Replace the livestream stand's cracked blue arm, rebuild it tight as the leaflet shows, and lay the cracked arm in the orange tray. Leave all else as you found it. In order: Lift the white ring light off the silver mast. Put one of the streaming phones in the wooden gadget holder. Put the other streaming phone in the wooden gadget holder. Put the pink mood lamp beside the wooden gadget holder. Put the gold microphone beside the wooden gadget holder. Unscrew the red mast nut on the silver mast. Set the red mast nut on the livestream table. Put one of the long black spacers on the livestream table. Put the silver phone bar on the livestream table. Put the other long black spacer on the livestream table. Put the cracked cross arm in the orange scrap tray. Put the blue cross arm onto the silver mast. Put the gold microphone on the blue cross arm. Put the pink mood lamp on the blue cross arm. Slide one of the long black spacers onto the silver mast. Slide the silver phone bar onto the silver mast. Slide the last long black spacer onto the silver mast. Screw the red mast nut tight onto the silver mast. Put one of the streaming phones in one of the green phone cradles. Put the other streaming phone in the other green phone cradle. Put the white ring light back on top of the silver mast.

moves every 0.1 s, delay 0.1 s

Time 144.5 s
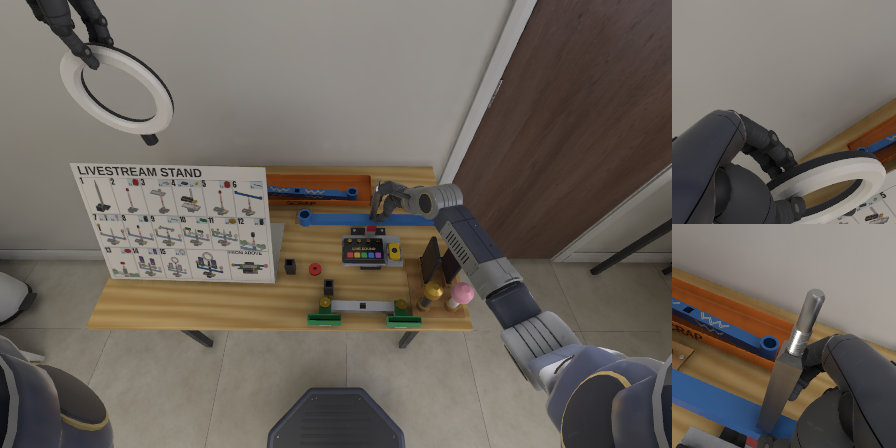C555 R528662375460592501498498600044t515514624i524574625m506574625r490542557l478541552e578621275 L408557367500600500502500400016t515470625i524439626m506439625r490457556l478458551e383551283 E500555

R535485479504481494500l501499506
R530491466504478493500t500500501r500498503
R523494457504477492500r500498504l500499504e513504472
R519497453505476492500e510505470
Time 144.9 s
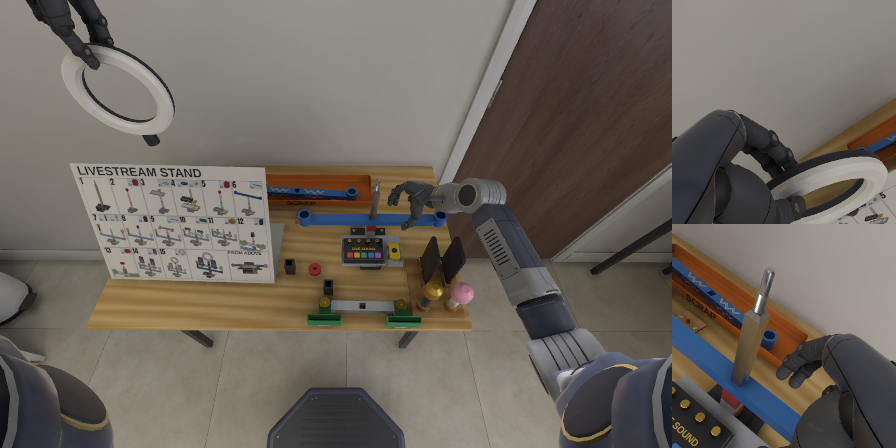C555 R541655364470595496469494595062t515508624i524585625m506585625r490540563l479539558e585620269 L408556367500600500502500400016t515470625i524439626m506438626r490457556l478458551e383551282 E500555

R517500452505475492500r500500502e506505470
R516505452504475492500r500501501e502505472
R516509454504476492500r500501501e500504472
R516512455504476492500r500501501
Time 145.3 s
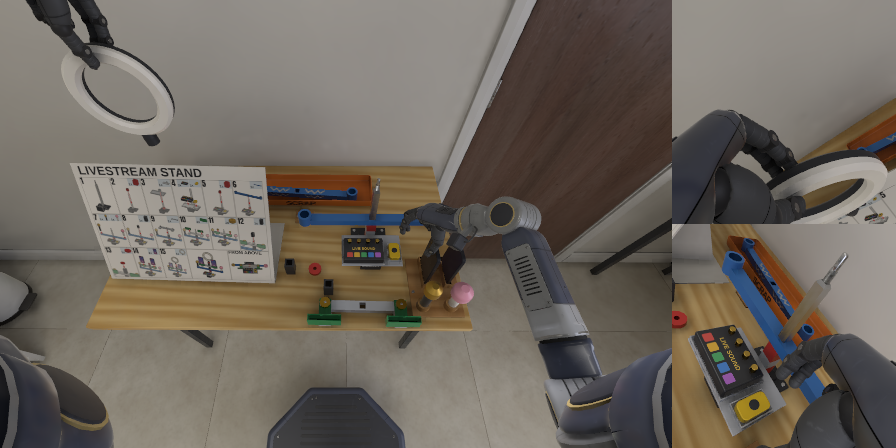C555 R549656344484599496437493577062t515508625i524585625m506585625r490540565l478539559e587623255 L408556367500600500502500400016t515470625i524439626m506438626r490457556l478458551e383551283 E500555

R515514455503476492500 Lt504471488m499510495
R513514459503478493500
R511512465503481494500
R508508474502486496500
